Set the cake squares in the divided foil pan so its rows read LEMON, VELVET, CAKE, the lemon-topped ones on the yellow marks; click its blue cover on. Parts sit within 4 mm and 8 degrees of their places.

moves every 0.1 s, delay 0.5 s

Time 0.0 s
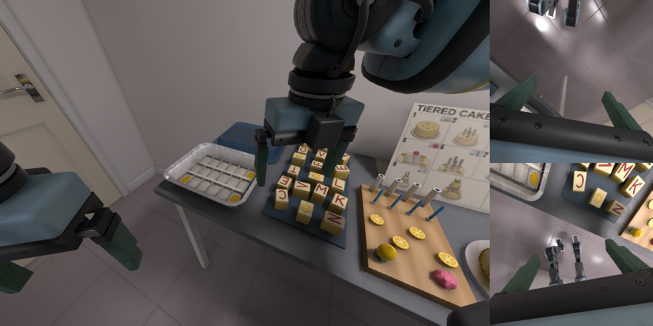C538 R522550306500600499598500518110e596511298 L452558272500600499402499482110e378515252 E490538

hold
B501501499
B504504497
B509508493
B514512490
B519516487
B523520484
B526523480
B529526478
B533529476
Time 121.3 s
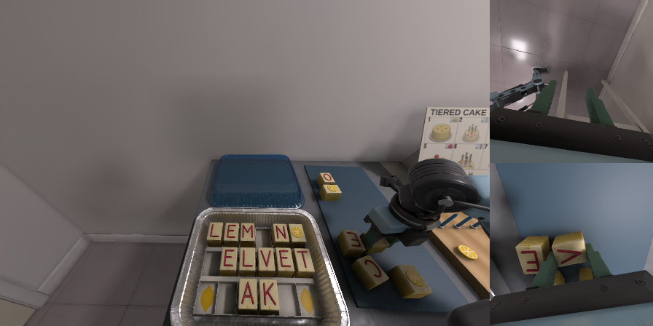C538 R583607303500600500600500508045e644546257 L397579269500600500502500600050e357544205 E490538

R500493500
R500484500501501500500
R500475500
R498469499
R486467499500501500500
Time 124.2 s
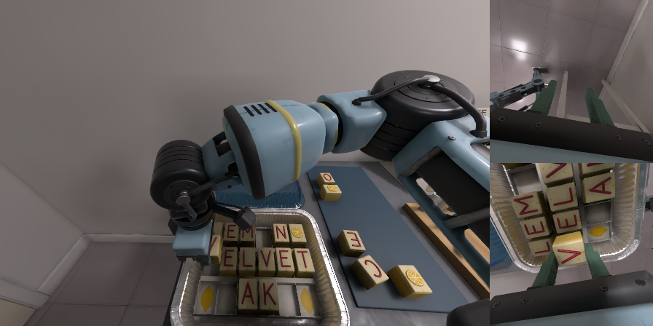C538 R479593295501600500499500400044e553525309 L397579269500600500502500600050e357544205 E490538

R501515500500499501500
R501519499
R500518500
R500517500
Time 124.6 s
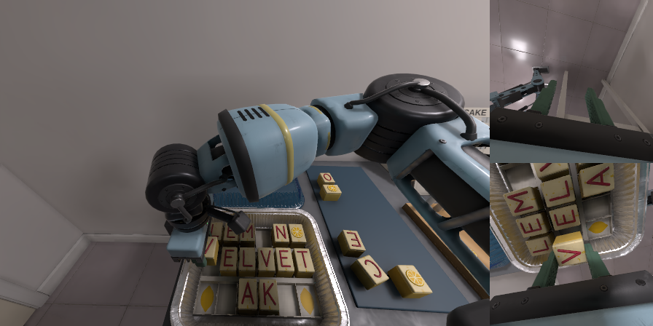C538 R478594295501600500497500400044e552525309 L397579269500600500502500600050e357544205 E490538

R500514500
R500512500
R500510500
R500506500
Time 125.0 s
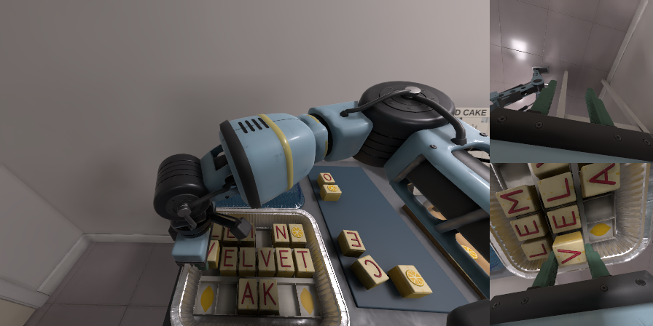C538 R479600295500600500498500400044e552529310 L397579269500600500502500600050e357544205 E490538

R500504500500500500511
hold
hold
hold
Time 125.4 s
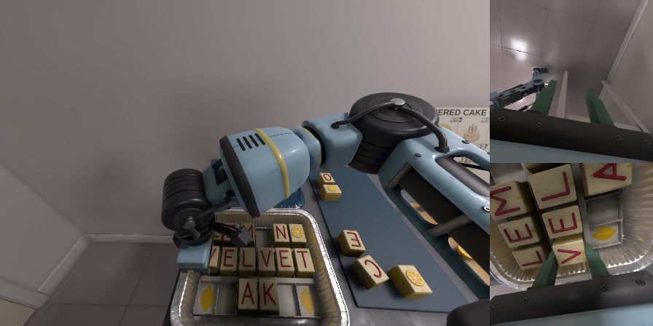C538 R479606295500600500498500400044e551532311 L397579269500600500502500600050e357544205 E490538

hold
hold
R500493500
R500485500
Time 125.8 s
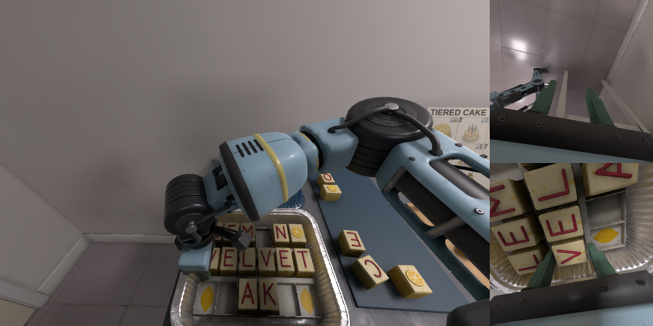C538 R479608295500600500498500400055e551533311 L397579269500600500502500600050e357544205 E490538

R502476501
R506472503500500500506
R519474511500502500500e523484499
R533481519500504500500e537485499
R545489525500508500500
R551496528500512500500
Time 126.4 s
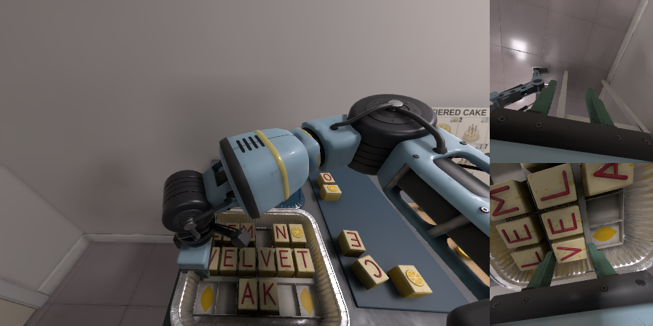C538 R479603295500600500498500400055e552530310 L397579269500600500502500600050e357544205 E490538

R553500530499516499500
R553501530499520499500
R553500530500525500500
R553500530501529500500e547500484
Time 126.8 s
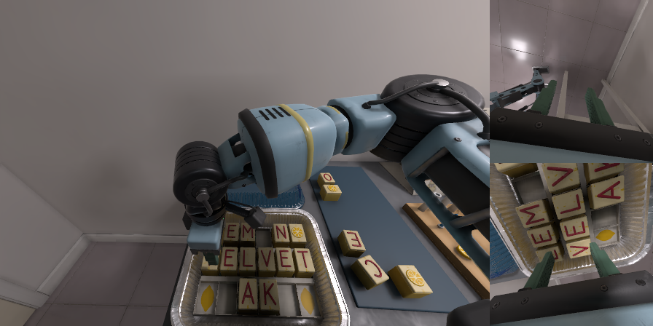C538 R489593301499600501493500400061e567524310 L397578268500600500502500600050e357543205 E490538

R553500530500532499500e544500482
R553499530500534500500e539502481
R553500530500535500500
R553500530500535499500
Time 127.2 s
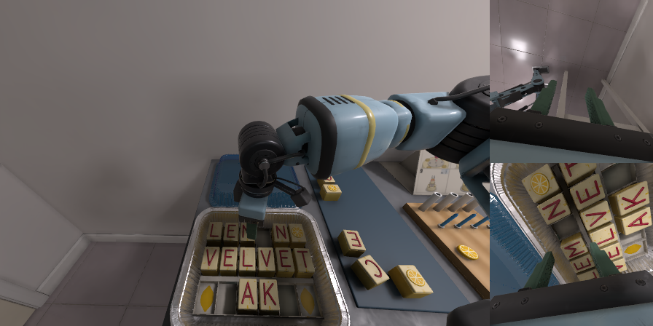C538 R512593313500600500467500406061e591526306 L397578268500600500502500600050e357543205 E490538

R553500529500533499500
R550500529500530500500
R546501526500526500500e517504487
R540503523500522500500e512502490
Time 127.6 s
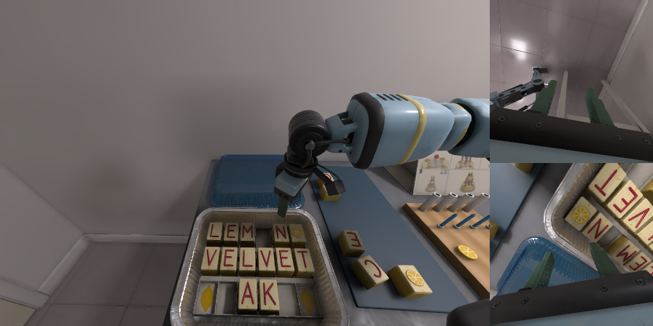C538 R535593326499600500426499432061e609527298 L397579269500600500502500600050e357544205 E490538

R532505518501517499500
R525507514501513499500
R517506510500509500500
R511504507500505500500
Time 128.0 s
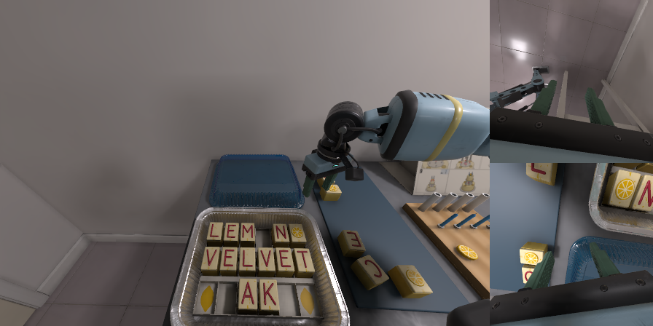C538 R558593339499600499403499475061e619530291 L397578269500600500502500600050e357543205 E490538

R505502503
R501501501500501500500
hold
hold
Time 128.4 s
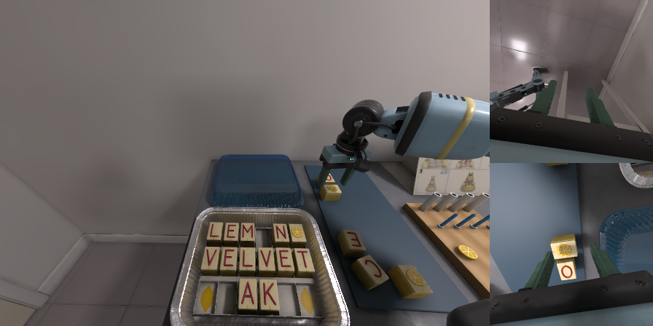C538 R571595346500600500400500499061e622532289 L397578269500600500502500600050e357543205 E490538

R499507499
R499514499
R500517500501500499500
R500516500
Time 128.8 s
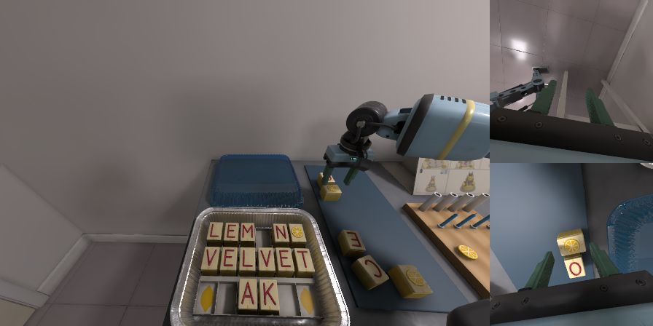C538 R573596347500600500400500502061e622532289 L397578269500600500502500600050e357543205 E490538

R500514500
R500512500500500500497
R500508500
R500505500500500500496
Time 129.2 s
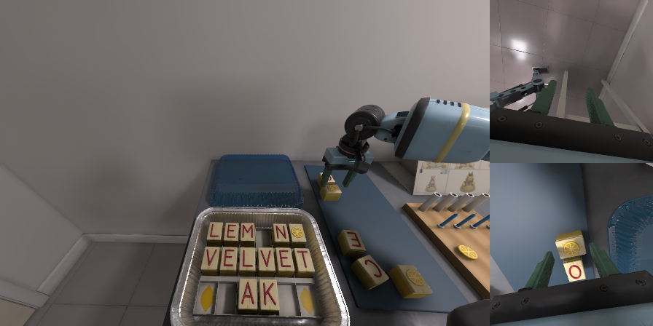C538 R573600347500600500400500502061e622534289 L397578269500600500502500600050e357543205 E490538

R500502500
R500501500500500500497
hold
R500500500500500500497
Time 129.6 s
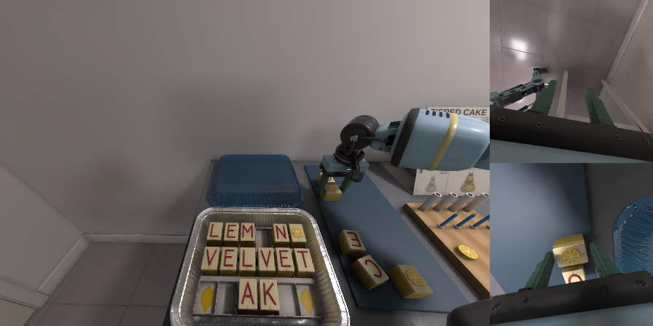C538 R573606347501600501400501502058e622536290 L397578269500600500502500600050e357543205 E490538

hold
R500500500500500500497
hold
hold
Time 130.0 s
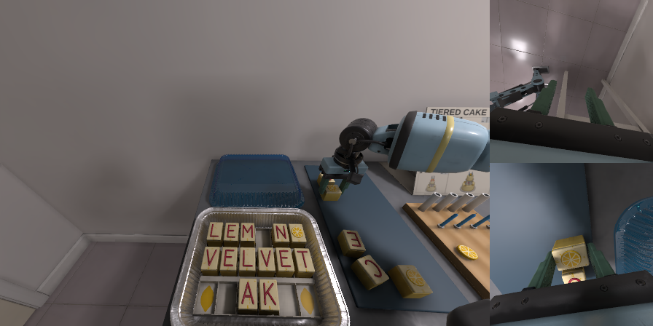C538 R573607347501600500400501502053e622536290 L397578269500600500502500600050e357543205 E490538

hold
R500500500500500500497
R500500500500500500496
hold
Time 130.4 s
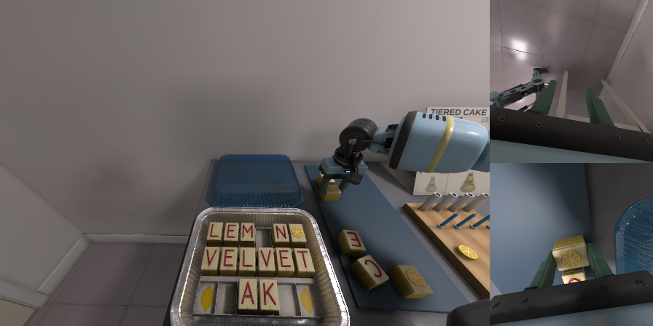C538 R573607347501600501400501502048e622536290 L397578269500600500502500600050e357543205 E490538

hold
R501493501
R501484501499500501500
R500473501e500489498
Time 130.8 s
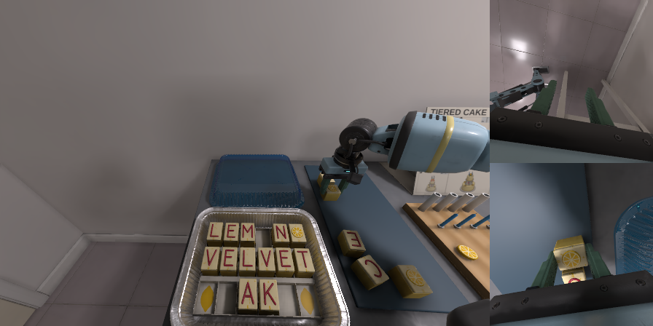C538 R573607347501600501400501502044e622536290 L397578269500600500502500600050e357543205 E490538

R499467499500499500500e499485498
R493468494500493500500
R486474489500484500500
R480482485500473500500
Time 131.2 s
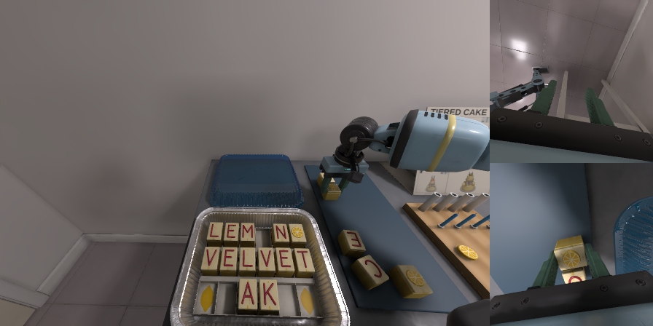C538 R573603347500600500400500502044e622535289 L397578269500600500502500600050e357543205 E490538

R475491482500465499500
R473496480500462499500
R473499480499461500500e493495505
R473500480499461500500
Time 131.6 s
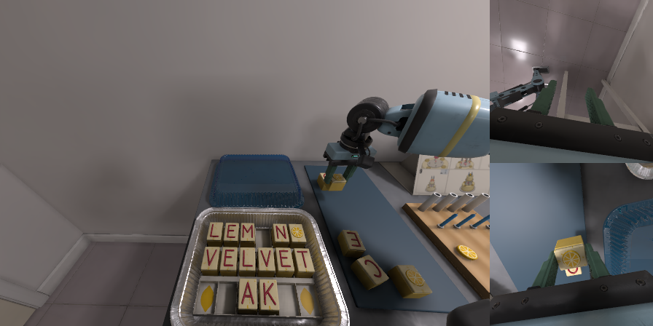C538 R570591345500600500400500491044e622530288 L397579269500600500502500600050e357544205 E490538

R473500480500461500500
R473500480500461500500
R473500480499462500500
R473500480499462500500e487496509
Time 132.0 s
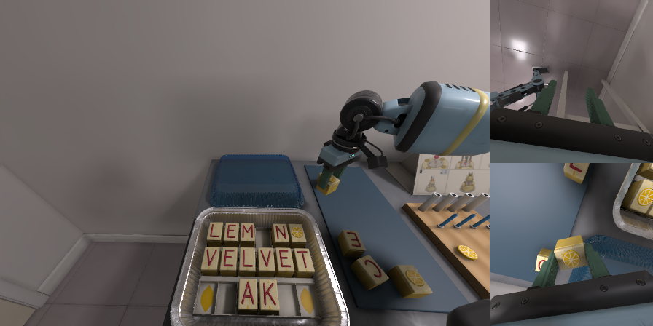C538 R559588337500600500420500439044e619529290 L397579269500600500502500600050e357544205 E490538

R473500480500461500500e486495509
R473500480500461500500e484496510
R473500479499461500500e483498511
R473500480499461500500e482498511
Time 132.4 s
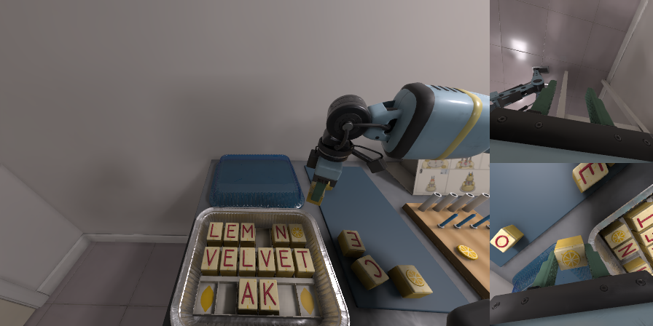C538 R547588328501600500467500405044e615528294 L397578269500600500502500600050e357543205 E490538

R473500480500461500500e480498511
R473500480500461500500e479499511
R473500480500461500500e478500511
R473500480499461500500e477500511
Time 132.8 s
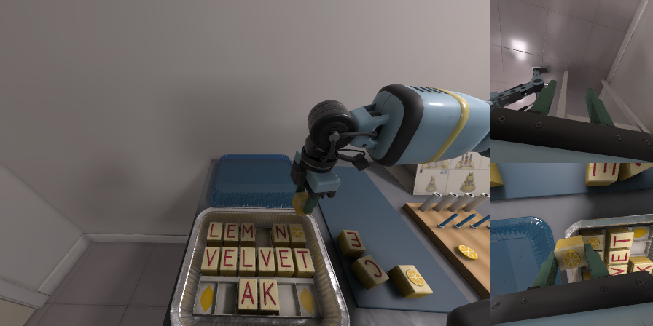C538 R535588319501600500526500403044e608527298 L397579269500600500502500600050e357544205 E490538

R473500480499461500500e476498510
R472500480500461500500
R473500480500461500500
R473500480499461500500
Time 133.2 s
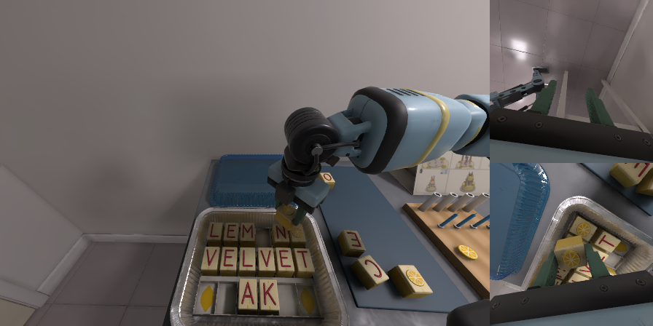C538 R523588311501600501575500434044e599526303 L397578269500600500502500600050e357543205 E490538

R473500480499462500500
R473500480500462501500e471501506
R473500480500461501500e469499504
R473500480500461500500e468502504
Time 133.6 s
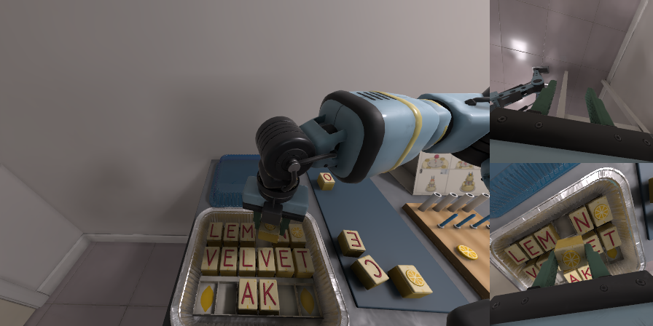C538 R511588302501600500599499488044e587526307 L397579269500600500502500600050e357543205 E490538

R473501480500461500500e467504503
R473502480500461500500e465504501
R473505480500461500500e466505500
R475508481500461500500
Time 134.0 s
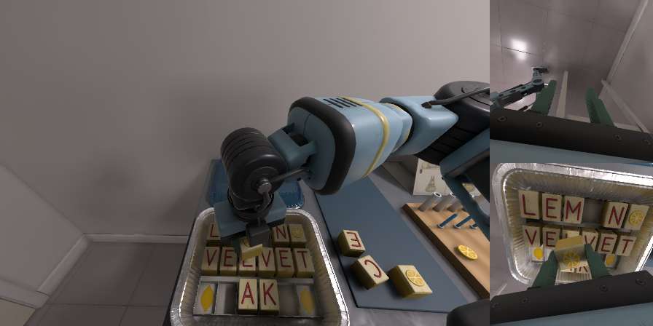C538 R499588293500600500589500545044e574527310 L397579269500600500502500600050e357544205 E490538

R478511484500463500500
R484511488500470500500
R490508493500478500500
R495504497500488501500
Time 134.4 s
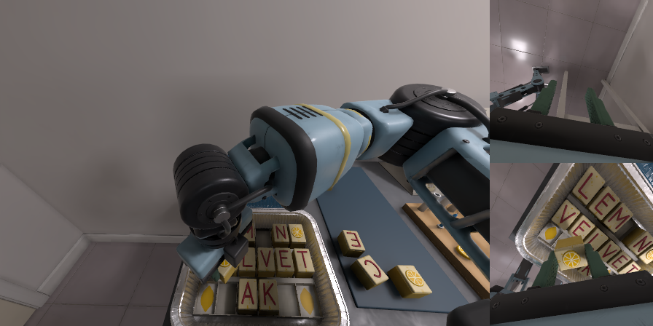C538 R488589284500600500549500587044e559529311 L397579269500600500502500600050e357544205 E490538

hold
hold
hold
R500507499
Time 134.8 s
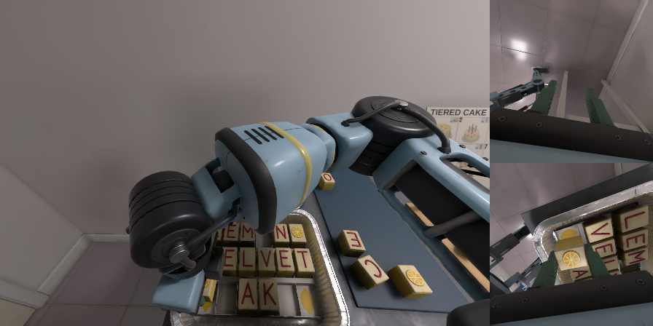C538 R480593279500600500506500600044e550533311 L397579269500600500502500600050e357543205 E490538

R500515499500500499500
R500519499
R500518500
R501516500500501500500
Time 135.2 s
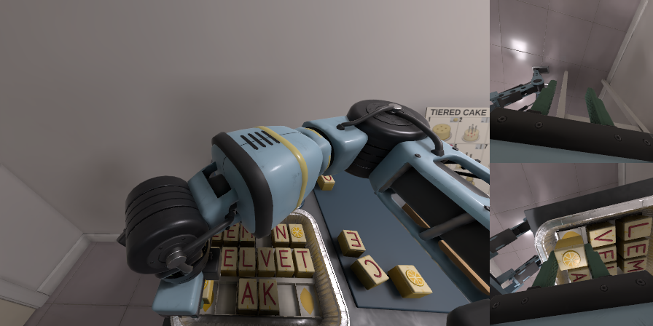C538 R480594279499600500502500600044e550533311 L397579269500600500502500600050e357544205 E490538

R501514500
R500512500e499503500
R500509500
R500506500
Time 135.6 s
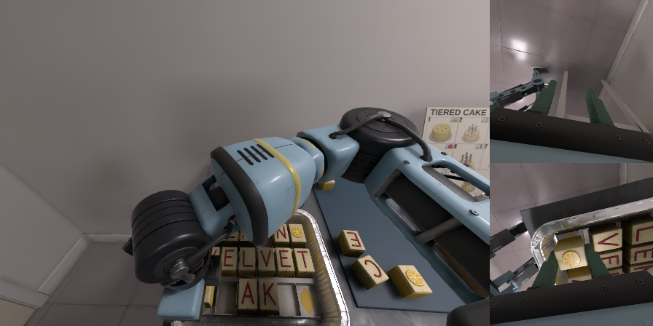C538 R480601279500600500502500600044e549537311 L397579269500600500502500600050e357544205 E490538

R500505500499500500511
hold
hold
hold
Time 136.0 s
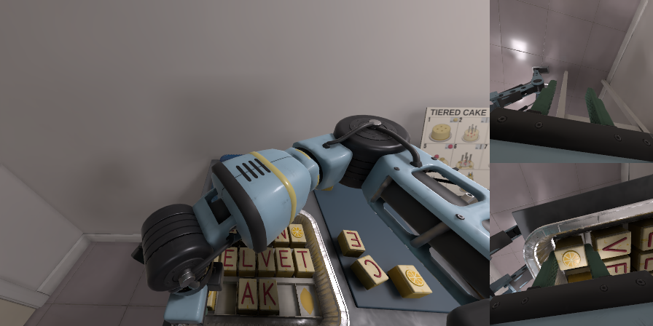C538 R480606279500600500503500600044e548540311 L397579269500600500502500600050e357544205 E490538

hold
hold
hold
hold
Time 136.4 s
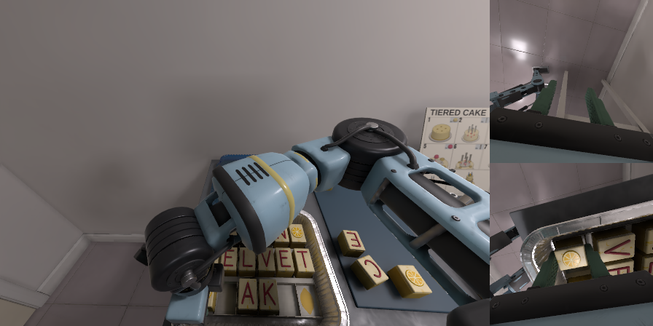C538 R480608278500600499503501600044e548541311 L397579269500600500502500600050e357544205 E490538

R500493500
R500485500
R502476501
R506471505500501500506
R517475515500510500500
R529482526500520499500
